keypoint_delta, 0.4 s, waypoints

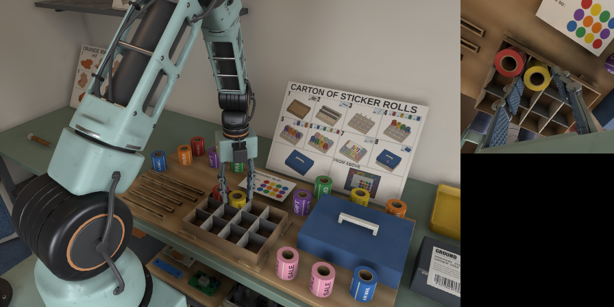R 4 577 723, 0 100 0, 98 0 21, 57. Base. Camera 664, -1 53 85, 100 3 0

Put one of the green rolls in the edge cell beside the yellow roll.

R543458510495500501504500502 B500500500
